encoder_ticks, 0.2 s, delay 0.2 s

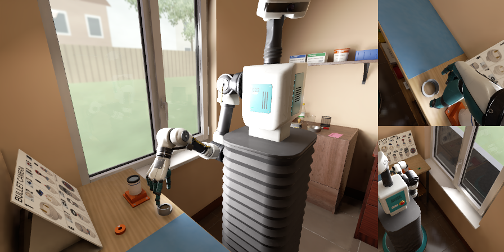R joints 5 4 122 20 -92 -21, 427 -193 78, 0 -1 -100, 88 48 0, 55, tips 15 -1 125, 15 94 126, 7 44 74, -10 40 66, -22 39 60. Torso joints 389. Base. Camera 742 326 520, -64 -72 -28, -74 68 -5
2105,2090,3434,2273,1003,1804,55,15,-1,125,15,94,126,7,44,74,-10,40,66,-22,39,60,389,0,0,2048

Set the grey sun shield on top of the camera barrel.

2099,2087,3417,2269,1025,1796,51,15,3,125,16,89,126,7,44,73,-10,40,65,-21,39,59,389,0,0,2048
